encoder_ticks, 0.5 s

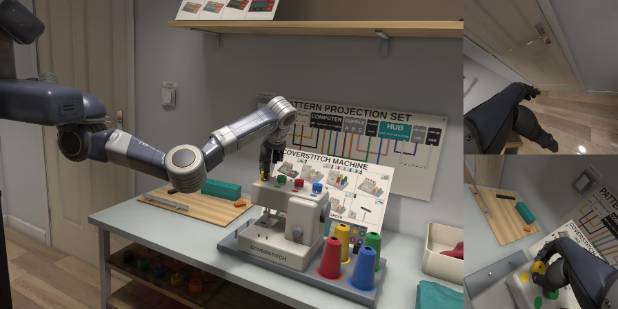R joints 86 86 -53 50 94 -95 -55, 397 -629 251, 0 0 -100, 94 34 0, 21, tips 15 29 124, 24 65 125, 6 66 125, -10 40 61, -21 40 55. L joints 57 95 -71 109 -116 99 -104, 488 269 251, 0 0 -100, -86 -50 0, 96, tips 15 12 123, 21 -106 124, 4 -106 125, -13 -107 122, -28 -104 102. Torso joints 539. Base. Camera -634 -875 579, 91 32 -25, 35 -94 6
3025,3025,1444,2619,3116,968,1428,21,15,29,124,24,65,125,6,66,125,-10,40,61,-21,40,55,2700,3131,1238,3287,727,3176,862,96,15,12,123,21,-106,124,4,-106,125,-13,-107,122,-28,-104,102,539,0,0,2048

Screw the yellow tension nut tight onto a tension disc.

3083,3000,1422,2753,3058,1057,1650,6,16,46,118,22,57,123,6,55,122,-10,41,57,-21,41,52,2701,3130,1237,3288,726,3175,863,96,15,12,123,21,-106,124,4,-106,125,-13,-107,122,-28,-104,102,540,0,0,2048
